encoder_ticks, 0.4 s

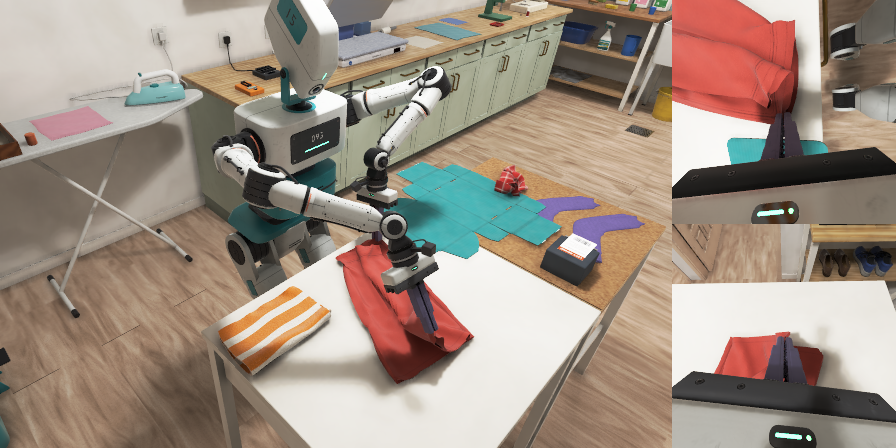R joints 106 23 -118 68 -97 52 64, 721 -187 268, 57 -3 -82, -17 -98 -8, 3. L joints 120 23 -128 132 83 -51 16, 345 82 184, 18 -8 -98, -98 -1 -18, 3. Torso joints 322. Base. Camera 1058 -896 1099, -55 60 -59, 72 69 3
3250,2313,706,2827,942,2645,2771,3,3416,2310,594,3546,2988,1463,2226,3,322,0,0,2048

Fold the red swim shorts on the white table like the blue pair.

3216,2360,706,2806,979,2619,2725,6,3415,2310,594,3545,2991,1463,2224,0,322,0,0,2048
